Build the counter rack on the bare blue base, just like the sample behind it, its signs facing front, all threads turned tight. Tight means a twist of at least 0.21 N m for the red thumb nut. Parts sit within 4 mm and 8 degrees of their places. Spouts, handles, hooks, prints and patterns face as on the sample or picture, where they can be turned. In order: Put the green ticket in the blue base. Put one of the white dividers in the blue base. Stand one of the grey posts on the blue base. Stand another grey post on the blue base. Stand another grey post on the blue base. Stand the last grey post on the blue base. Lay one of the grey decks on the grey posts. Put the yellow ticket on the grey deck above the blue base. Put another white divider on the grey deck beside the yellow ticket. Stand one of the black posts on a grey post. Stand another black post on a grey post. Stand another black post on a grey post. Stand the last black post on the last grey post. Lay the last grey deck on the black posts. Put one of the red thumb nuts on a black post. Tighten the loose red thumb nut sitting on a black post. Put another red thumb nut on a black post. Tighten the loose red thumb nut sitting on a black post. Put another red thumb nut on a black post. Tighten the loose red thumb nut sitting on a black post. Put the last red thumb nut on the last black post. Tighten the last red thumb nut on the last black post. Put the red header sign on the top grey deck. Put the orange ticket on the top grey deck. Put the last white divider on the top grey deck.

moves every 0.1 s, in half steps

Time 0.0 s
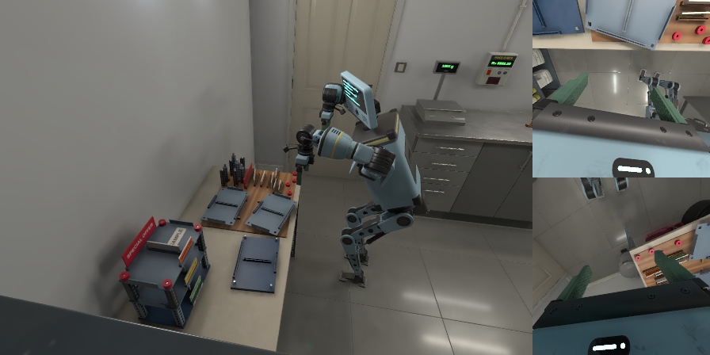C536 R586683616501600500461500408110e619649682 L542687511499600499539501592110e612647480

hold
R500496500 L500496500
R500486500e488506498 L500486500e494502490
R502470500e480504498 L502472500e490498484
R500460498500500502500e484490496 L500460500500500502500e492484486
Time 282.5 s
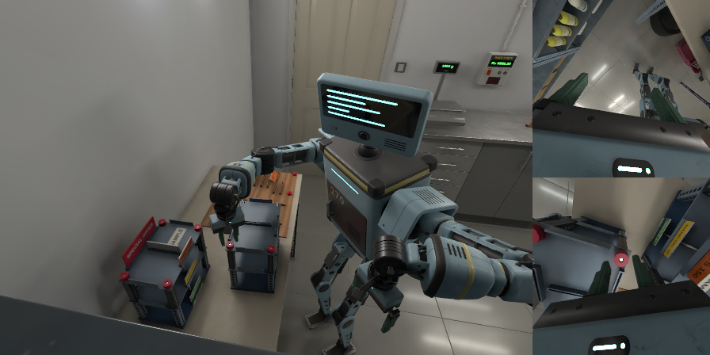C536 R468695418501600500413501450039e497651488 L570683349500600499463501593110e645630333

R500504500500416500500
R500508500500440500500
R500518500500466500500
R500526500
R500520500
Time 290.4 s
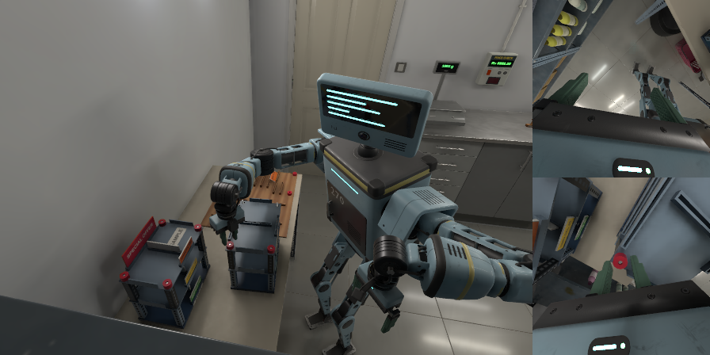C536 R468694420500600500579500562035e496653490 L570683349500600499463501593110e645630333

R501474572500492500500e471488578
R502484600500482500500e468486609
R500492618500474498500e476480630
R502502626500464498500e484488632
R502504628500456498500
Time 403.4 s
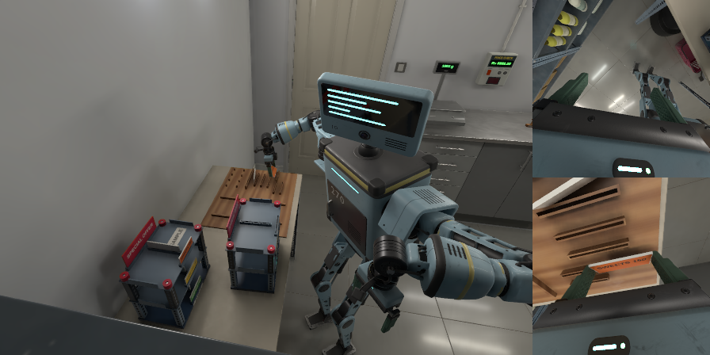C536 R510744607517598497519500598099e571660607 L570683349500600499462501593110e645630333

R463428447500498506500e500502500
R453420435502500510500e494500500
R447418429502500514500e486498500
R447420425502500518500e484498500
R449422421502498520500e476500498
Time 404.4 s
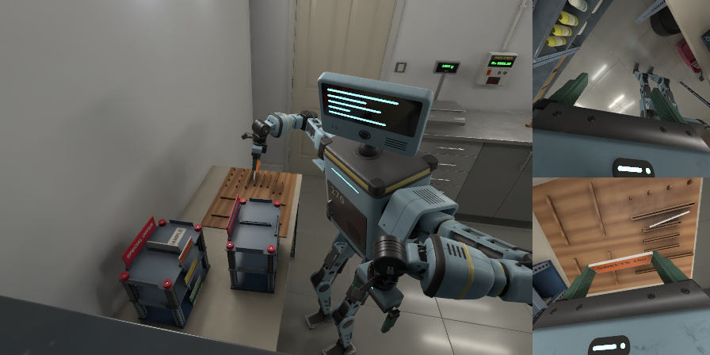C536 R486706565487599502517500599099e558660606 L570683349500600499462501593110e645629333

R480452390502498522500
R484456388502498520500
R488462386502498520500
R492466384502498520500
R496470382502500520500
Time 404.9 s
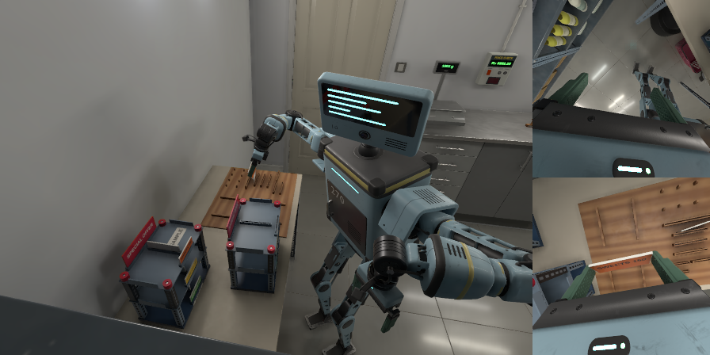C536 R482693531466594505515500599099e535656599 L570683349500600499463501593110e645629333

R500472382502500518500e391476432
R504476380e391468418
R508478380500498502500
R514480382500498500500
R520482382
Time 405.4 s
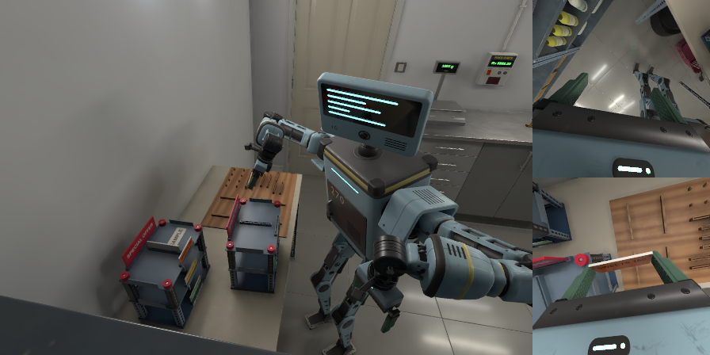C536 R485687498460591506514499599099e507648574 L570683349500600499463501593110e645630333

R524484382500498502500e432458379
R528484382500498506500e452436377
R534486383502498520500e470414368
R542488387503498534500e496390348
R552496395505498540500e511402332
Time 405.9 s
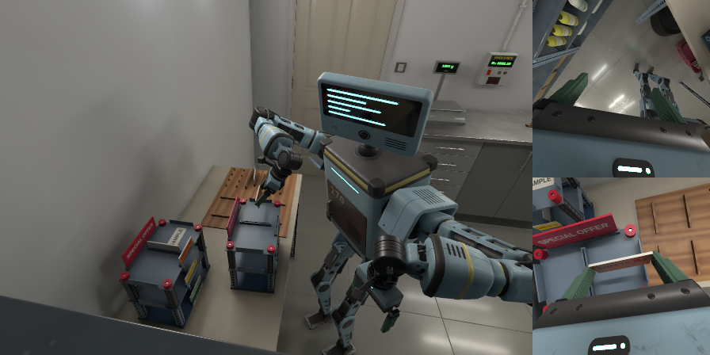C536 R494684467443582508513499599099e495628537 L570683349500600499462501593110e645629333

R560498403505498540500e523434326
R563506411505498534500e545442331
R559510419502498526500e570438349
R549518439502500514500e566456387
R537522457500500504500e549478425
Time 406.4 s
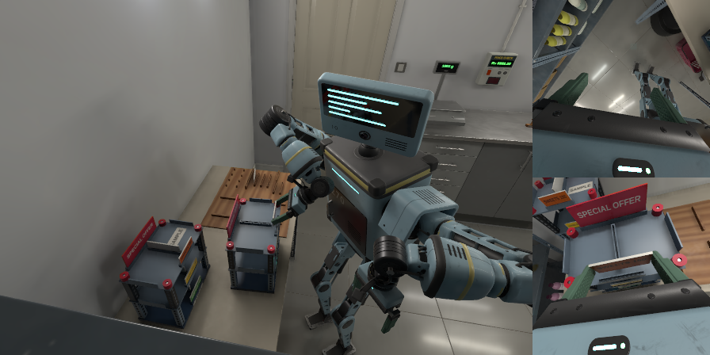C536 R509686446425565510513499599099e509612495 L570683349500600499463501593110e645630333

R520522476e527490460
R508520492e506504482
R502508498
hold
hold
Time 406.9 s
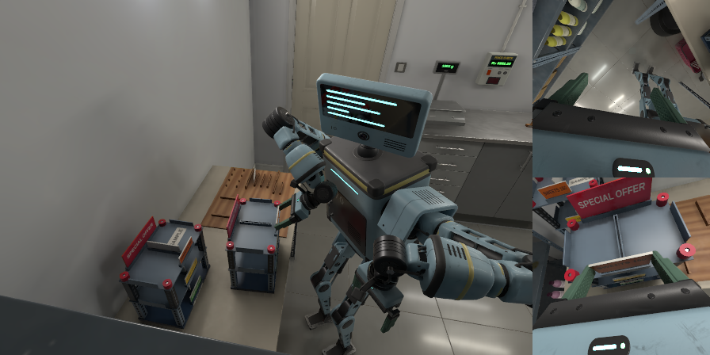C536 R511689444425565510513500599099e512611490 L570683349500600499462501593110e645630332

hold
hold
hold
R500504500500500502500
R500508500
R498510500
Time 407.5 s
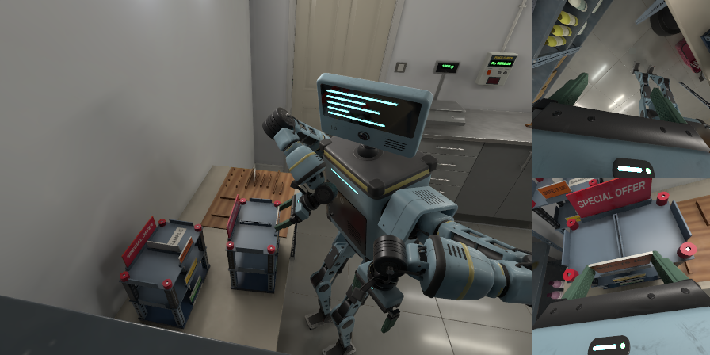C536 R511691444425565510513500599099e512612489 L570683349500600499462501593110e645630332

R498510500
R500510500
R500508500
R500508500
R500512500
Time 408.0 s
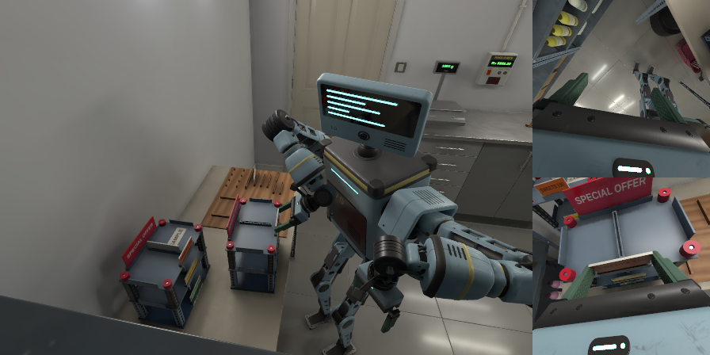C536 R511693444424565510513500599099e512613488 L570683349500600499462501593110e645630332

R500512500
R500510500
R502508500
R502508500
R500506500
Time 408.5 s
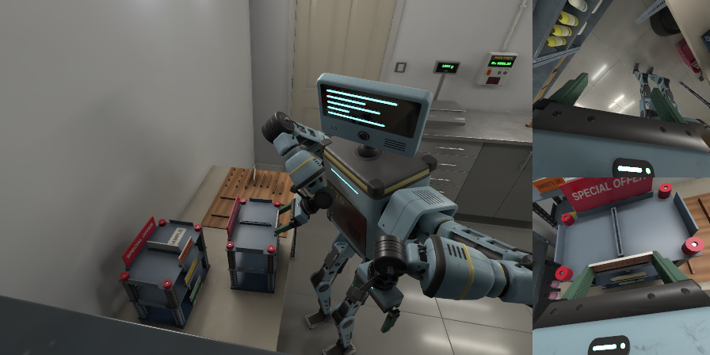C536 R511695444424564510512500599099e511614486 L570683349500600499462501593110e645630332

R500504500500500500500
hold
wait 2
R500500500500500500500
hold
hold
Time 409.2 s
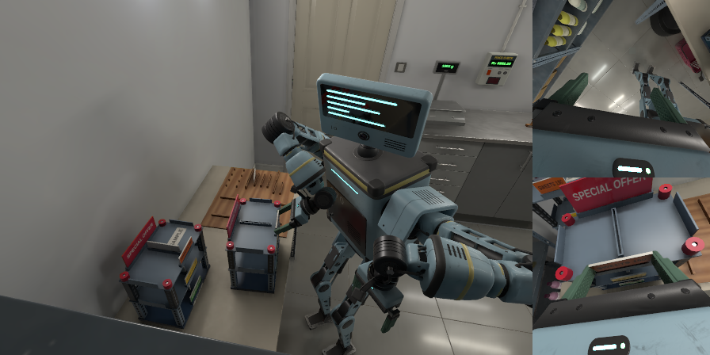C536 R511695444424564510512500599099e512614486 L570683349500600499462501593110e645630332

hold
hold
R500500500500500500511
hold
hold
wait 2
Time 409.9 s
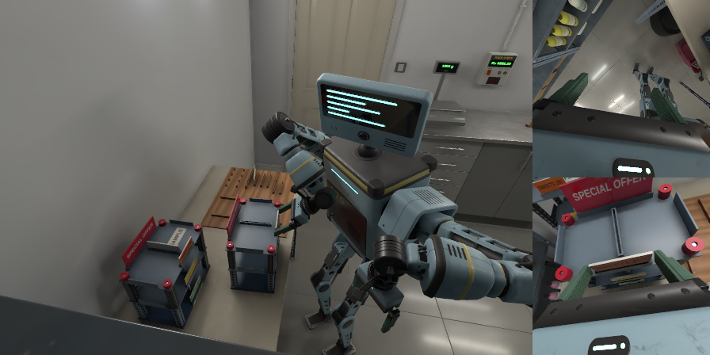C536 R511695444424564510512500599110e512614486 L570683349500600499462501593110e645630332

hold
hold
hold
hold
hold
